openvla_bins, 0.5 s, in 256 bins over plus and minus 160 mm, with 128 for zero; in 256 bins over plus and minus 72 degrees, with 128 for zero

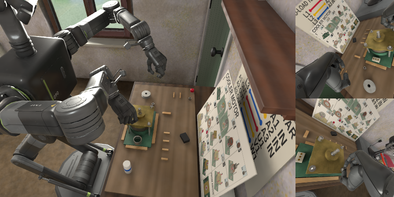R -88 101 811, -3 78 63, 82 38 -43, 3, tips 17 34 106, 19 58 108, 7 45 62, -10 43 56, -22 42 51. L 39 -111 934, 3 71 70, -73 -47 51, 9, tips 17 -30 106, 18 -64 108, 6 -43 74, -10 -40 66, -22 -39 60. Base. Camera 744, -3 -71 -70

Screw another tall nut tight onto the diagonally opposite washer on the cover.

126 127 129 131 192 191 0 128 128 128 128 128 128 128 128 128 128 128 128 128 128 128 128 128 128 128 128 128 24 128 128 128 128 128 128 128 128 128 128 128 128 128 128 128 128 128 128
